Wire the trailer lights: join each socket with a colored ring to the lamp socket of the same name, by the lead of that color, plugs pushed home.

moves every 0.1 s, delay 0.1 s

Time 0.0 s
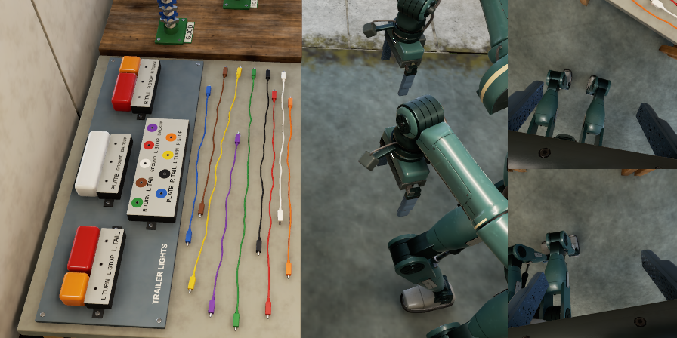C556 R581741484501600500478500598110e633697537 L565727396500600500479500598110e603683331

hold
B502499499
B509495496
B519489492
B528484487
B537479483
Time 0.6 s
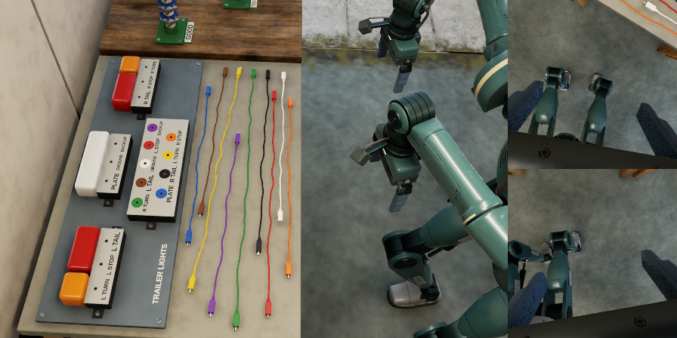C556 R577741487501600500480500598110e631697538 L560727399500600500480500598110e598683333

B544475480
B550471477
B555468475
B558466473
B560464473
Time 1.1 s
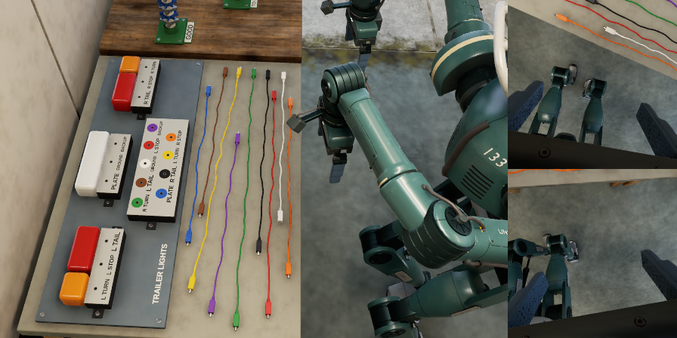C556 R556741503501600500488500599110e615697549 L532727417500600500488500599110e567683347

B561464472
B560465473
B557466473
B553469475
B548472478
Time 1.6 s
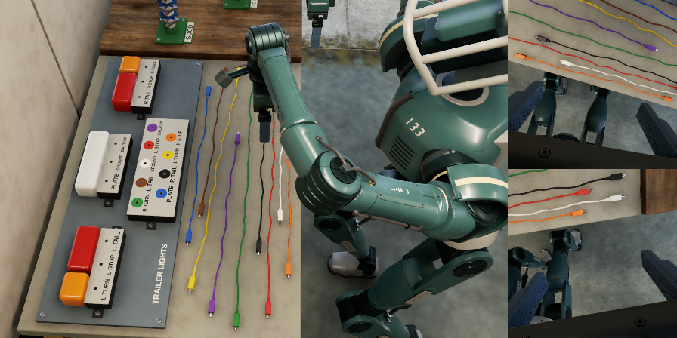C556 R532741526501600500498500600110e595697566 L499727442500600500498500600110e527683369

B542476481
B534480484
B526485488
B517491493
hold
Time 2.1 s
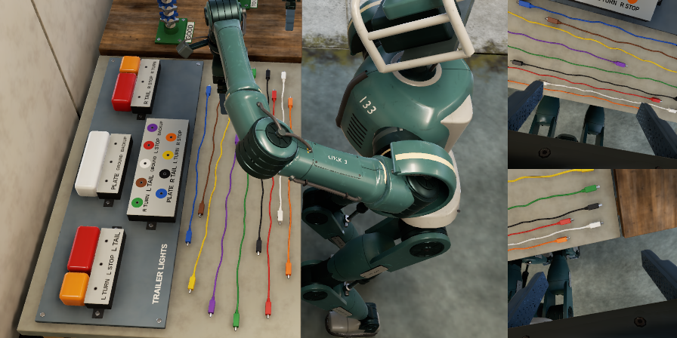C556 R518741541501600499504501600110e583697578 L481727459500600500504500600110e502683386

hold
hold
hold
hold
hold
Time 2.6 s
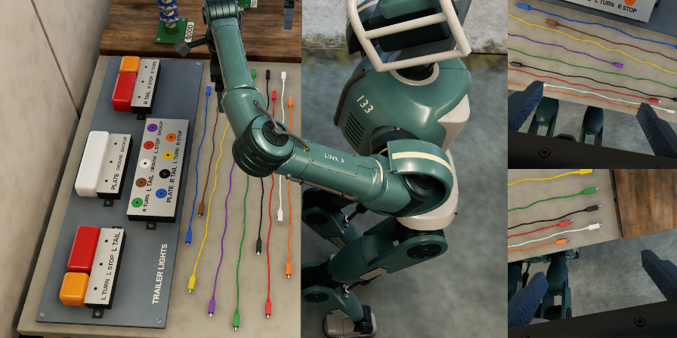C556 R518741541501600499504500600110e582697579 L481727459500600500504500600110e500683387

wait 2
L501501501
L503502502502498498500
L505503505506496496500e500500495
L508504508509494493500e500501491
L511504510511492490500e500501489
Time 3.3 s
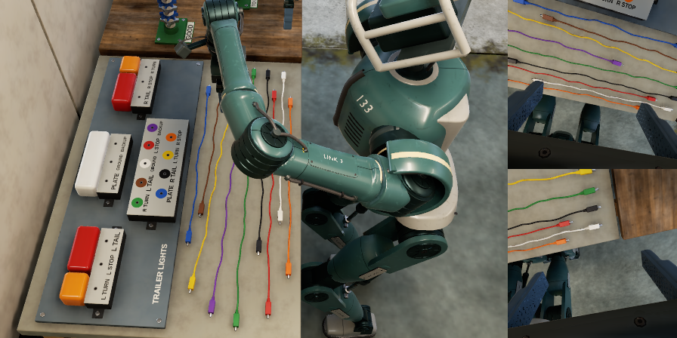C556 R518741541501600500504500600110e582697579 L482727460502600504502496600110e500684386

L514504513514489487500e500503486
L516502516516485484500e501503483
L517498518518481481500e501504480
L516493519519478478500e501505478
L514488520520474474500e502506475
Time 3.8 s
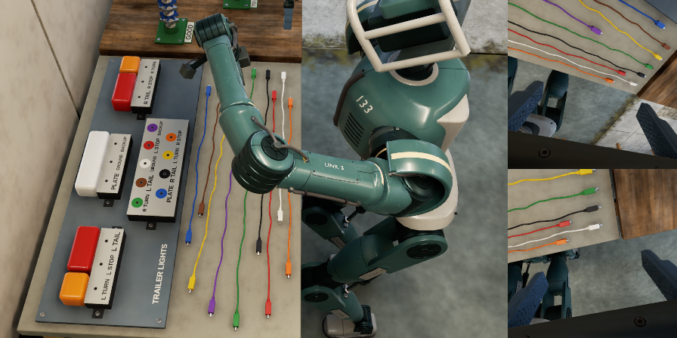C556 R518741541501600499504500600110e582697579 L489729468522592531475474593110e500685379

L508483520521470470500e503507474
L500478518521467467500e504507473
L490475514520464464500e505508472
L478474509518461460500e506509473
L466476502517459458500e508510471
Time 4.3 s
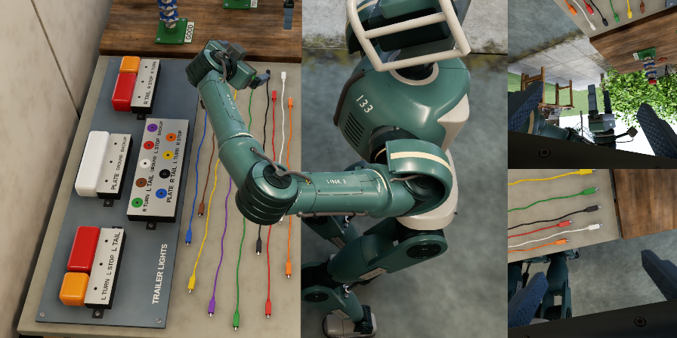C556 R518741541501600499504501600110e582697579 L491719477533556576418477552110e502688365

L455482492517458456500e509511471
L447491482516457454500e511511470
L443503472514456453500e512511472
L443516462512457453500
L446528453510458453500
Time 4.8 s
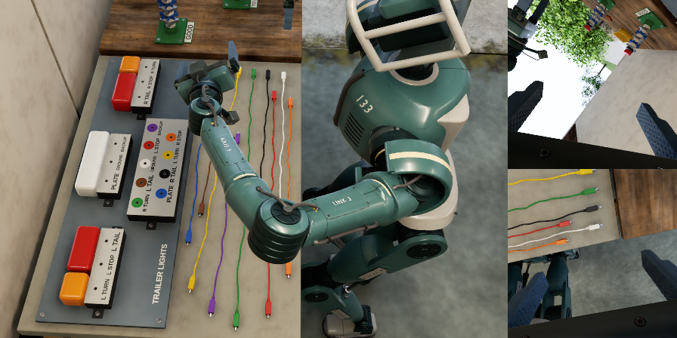C556 R518741541501600499504500600110e582697579 L468712471490518598414548483110e507693351

L454539447509459454500
L465547444507460457500e514509479
L477554443505463460500e514510479
L488556444504466462500e513509482
L498553448503469466500e512507485
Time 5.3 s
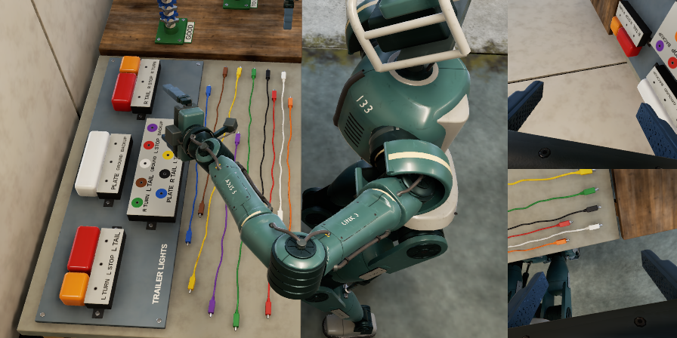C556 R518741541501600499504501600110e582697579 L447733444443533575499591460110e515699339

L507550454501473470500e511506487
L512543461500478474500e510505489
L514536468500482478500
L513527476500486483500
L511519483499490488500
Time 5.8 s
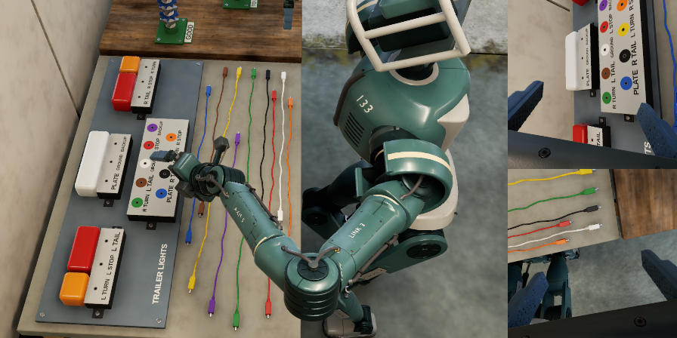C556 R518741541501600500504500600110e582697579 L450757422439563549560577477110e520702332

L507510491499494493500
L503504496
hold
hold
hold
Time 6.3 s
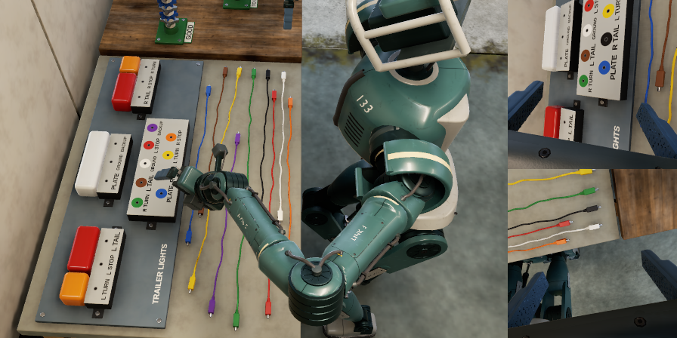C556 R518741541501600500504500600110e582697579 L453763417442570542571569483110e522703331

R500500499
R499501496498501500500
R498503491494503500500
R497504484489506501500
R496504477484509501500e501509502
R494503469479511500500
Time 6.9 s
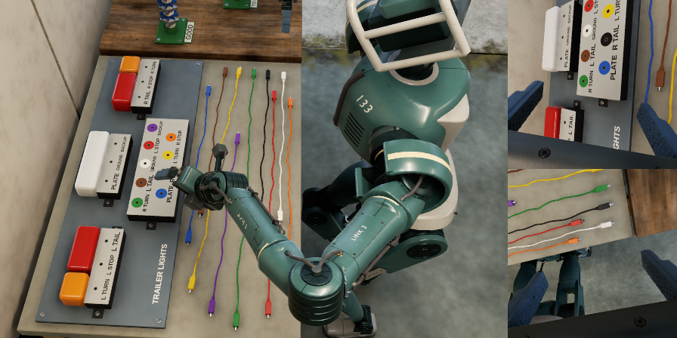C556 R517742536500599489510511599110e582699579 L453763417442570542571569483110e522703331

R492500462475513499500
R490495456471516497500e496518504
R489489452467519494500e495520504
R486481449463520490500e491521504
R483473449460521486500e490520504
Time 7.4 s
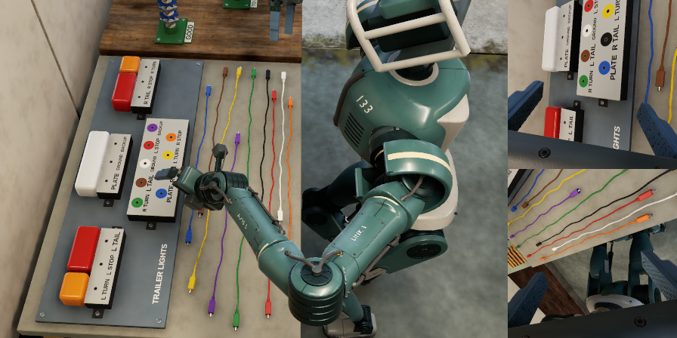C556 R512740514496582443538554575110e580707581 L453763417442570542571569483110e522703331

R480465451459522481500e487521504
R477458455457523475500e484519503
R473454461456522469500
R468453469457520463500
R462456476458518458500e474515499 Le500500501
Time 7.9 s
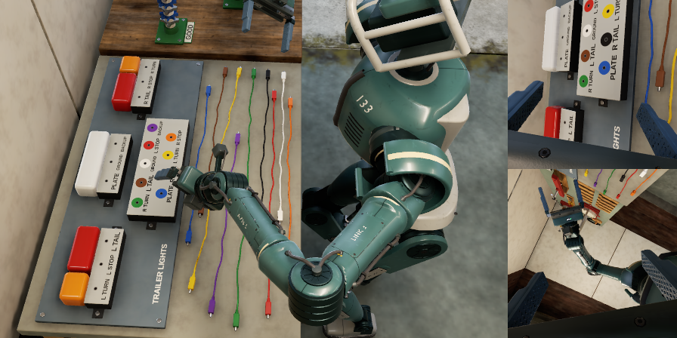C556 R501720491487525404583556504110e573718582 L453763417442570542571569483110e522703331

R457463482460516453500e471510498
R451471485461515447500e469505497
R447486487464513444500e467502495
R448501489469512444500e469498494
R451516488473511443500e470497493
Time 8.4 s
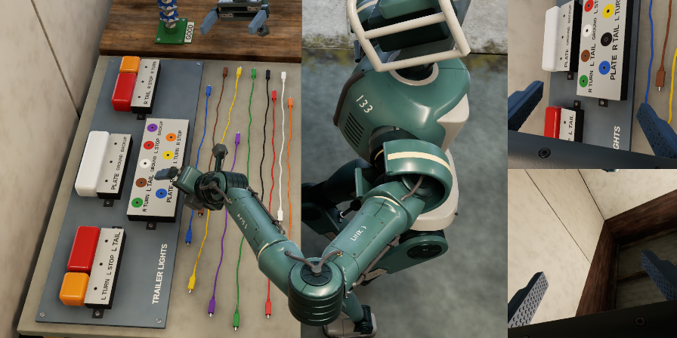C556 R477707482462484409587461470110e557723581 L453763417442570542571569483110e522703331

R455529488478511443500e471493492
R461541489482512445500
R468549491486514447500
R476555494490516449500e478483491
R485556499494517453500e480482489
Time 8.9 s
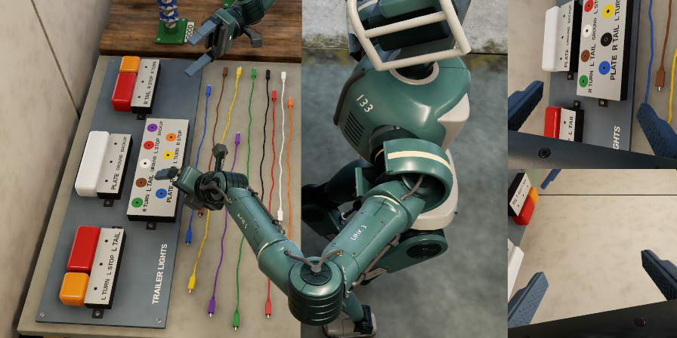C556 R457726476436509424505401484110e543718576 L453763417442570542571569483110e521703331

R493557503496517457500e483483490
R498552508498518462500e486480490
R503547511501517467500e488481491
R506541514503516472500e490482491
R508534515503515477500e492485492
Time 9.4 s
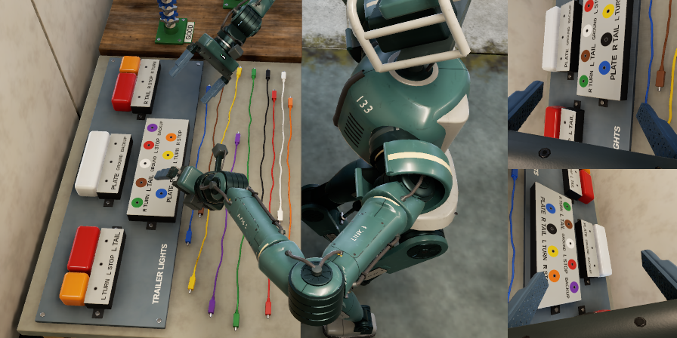C556 R456753480436553444438422497110e534709571 L453763417442570542571569483110e522703331

R508527514503513481500e495488495
R507520512503511486500e496492496
R505513509502508490500e497493496
R503507505501504495500e499494498
Re499496498
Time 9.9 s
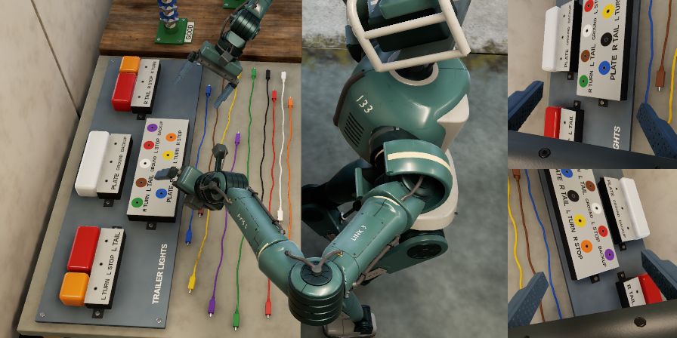C556 R459764486444572460419441508110e532703568 L453763417442570542571569483110e522703331

hold
hold
hold
R500501500501500499460 L500501499500500500460
R500506501504502496460 L499507494496498498460
R499511503507503493460 L498513486492495496460
